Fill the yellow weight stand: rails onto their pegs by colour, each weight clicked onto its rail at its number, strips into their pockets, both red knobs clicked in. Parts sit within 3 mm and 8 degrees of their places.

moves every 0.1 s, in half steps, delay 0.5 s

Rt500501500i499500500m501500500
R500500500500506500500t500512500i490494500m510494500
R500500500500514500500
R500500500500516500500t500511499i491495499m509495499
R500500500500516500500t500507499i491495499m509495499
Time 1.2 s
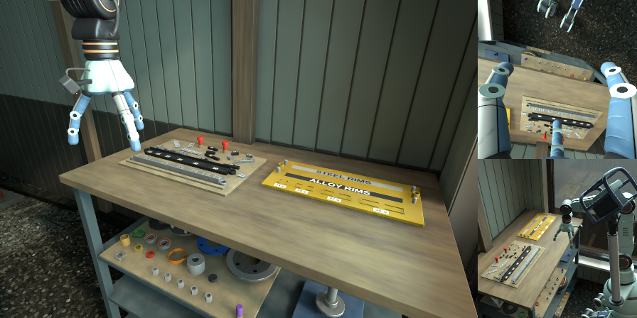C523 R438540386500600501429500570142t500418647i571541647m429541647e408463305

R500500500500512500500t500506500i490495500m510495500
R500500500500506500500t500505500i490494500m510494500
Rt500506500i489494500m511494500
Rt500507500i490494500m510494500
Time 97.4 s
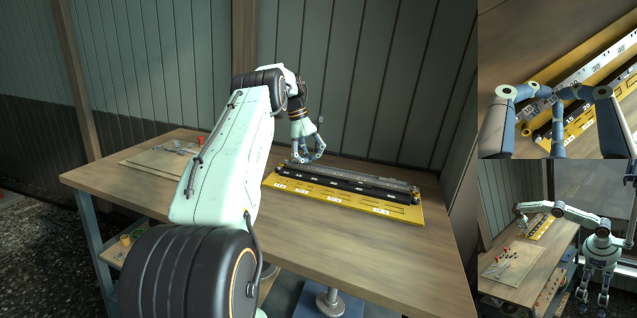C523 R562587461532593484500483402015t500482632i510506632m486509633e512521390

R500510500
hold
hold
hold
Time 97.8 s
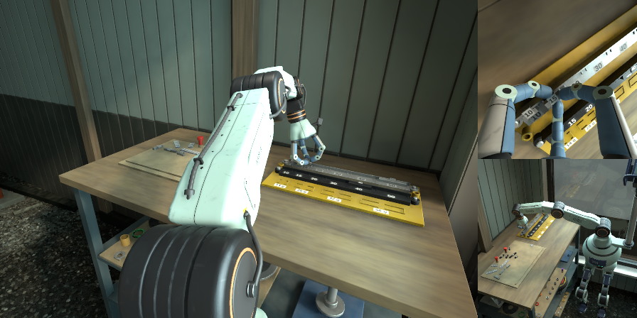C523 R562589461533593482497482402015t500482632i510506632m486509633e512523390

Ri499500500m503496497
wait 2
Rt500501499m502498499
Rt500501500i499500500m500500501
Rt500498500i502501500m498501500
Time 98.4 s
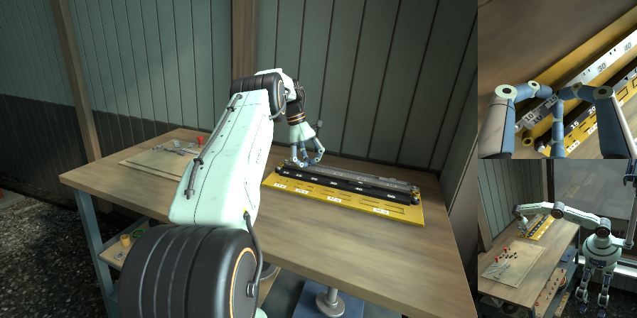C523 R561591461533593482497482402015t500482633i510506632m486509633e512523391

Rt500496500i504502500m496502500
Rt500495500i505503500m496502500
Rm497502500
Rt500499500i505503501m499501500
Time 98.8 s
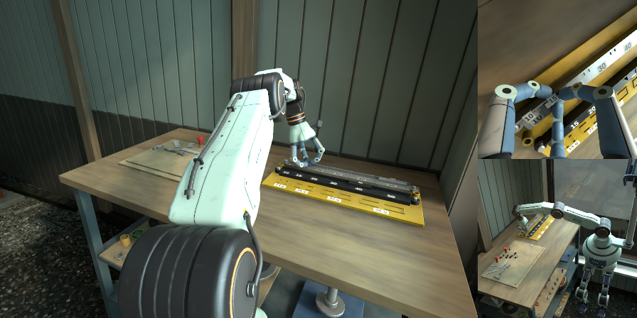C523 R561591461533593482497482402015t500482632i510506632m486509633e512523391

Rt500501500
R500492500501500502500i503502500
R500478500501500504500
R498476501507500512500m500499500
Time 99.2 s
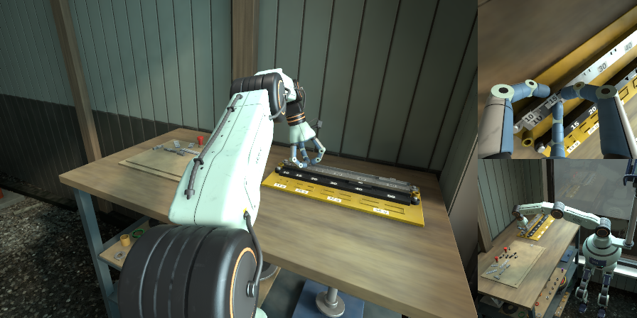C523 R561591461533593482497482402023t500478633i514508632m482511633e512523391

R498486504514500522500i501500500
R497492502517500530500t500505500i496498501m504497500
R497498502519500533500
R497498502517500530500t500505500i496498500m505497500
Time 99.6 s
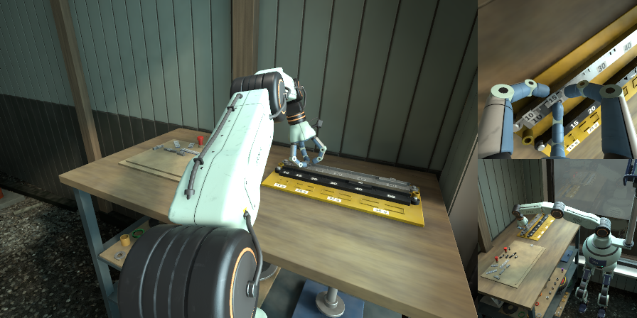C523 R561590461533593483497483402026t500478633i517510633m482511633e512523391

R498498501513500520500t500504500i495497500m505497500
R500500503508500514500t500504500i495497500m505497500
R498506501t500504500m505497500
R500510500t500504500i495497500m505497500
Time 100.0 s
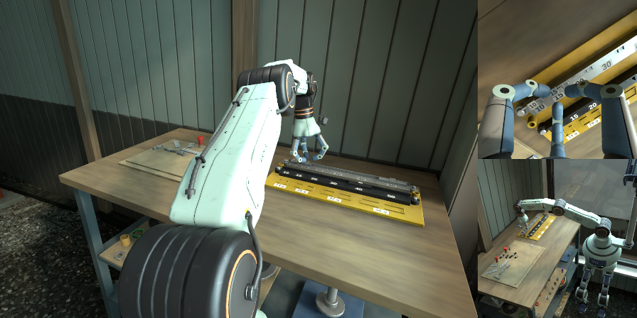C523 R560587462515599492500492400023t500481633i517510633m483510633e516519388

R500510500t500505500i495497500m505497500
R500512500t500505500i495497500m505497500
R500514500t500505500i495497499m504497499
R500514500t500505500m503498499
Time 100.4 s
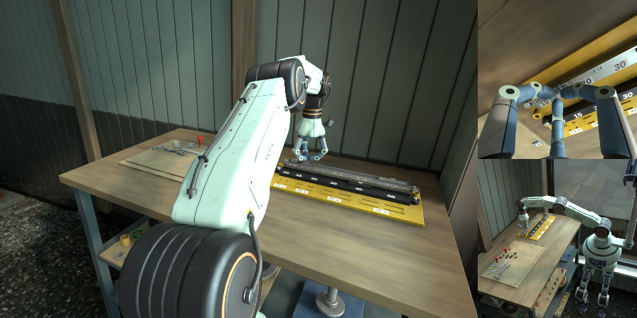C523 R559587463501600500501500400011t500486633i511507633m489507633e520516385

R500522500t500502498i496498497m504498497
R500530500t500505496i492496494m508496494
R500536500t500507495i489494492m511494492
R500538500
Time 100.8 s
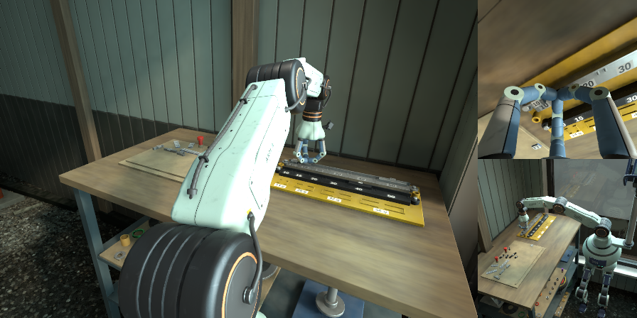C523 R559589463501600500501500400000t500491633i507504633m493504633e520517385

R500538500
R500540500
hold
hold
